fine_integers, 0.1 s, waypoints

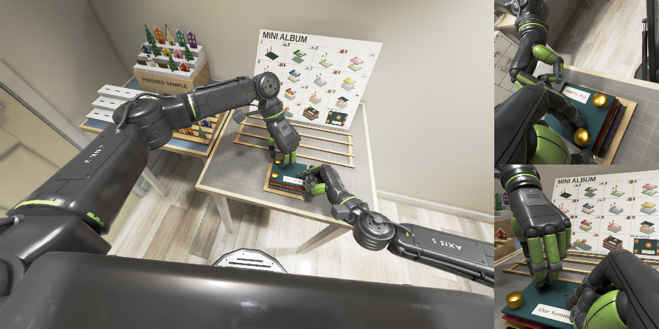R 378 -135 64, 38 65 -66, 91 -17 37, 0, tips 21 44 80, 17 49 125, 6 44 74, -10 40 66, -22 39 60. L 433 -64 72, 1 1 -100, 70 72 2, 25, tips 15 -27 124, 23 -67 125, 7 -67 125, -10 -41 66, -21 -39 60. Base. Head 5 57. Camera 92 4 547, 55 5 -84, 9 -100 0
37826,-13473,6362,-19166,-18712,-11768,0,2083,4413,8019,1704,4852,12476,608,4356,7407,-992,4009,6593,-2192,3880,5968,43334,-6401,7171,11819,29083,264,2465,1519,-2729,12401,2342,-6696,12530,673,-6693,12503,-979,-4063,6557,-2103,-3928,5955,0,0,0,860,9873

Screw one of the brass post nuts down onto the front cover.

37821,-13509,6070,-19219,-18736,-11658,0,2079,4425,8025,1527,4912,12426,606,4356,7398,-994,4009,6583,-2206,3868,5996,43270,-6459,7336,4920,30985,73,2448,1517,-2757,12403,2436,-6578,12531,672,-6700,12500,-980,-4068,6502,-2075,-3933,5972,-16,-10,13,900,9846
